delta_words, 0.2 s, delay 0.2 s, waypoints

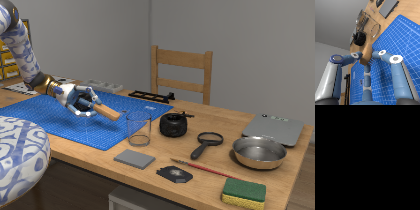R -210 404 1058, 91 32 -27, -31 95 10, 28, tips 0 -22 145, 19 11 146, -20 11 146. Camera 483, 0 35 94, 100 0 0

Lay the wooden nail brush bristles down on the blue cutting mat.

R right 1 down 33 near 1 tipaway 0 close 14t500506498i488494495m514495494
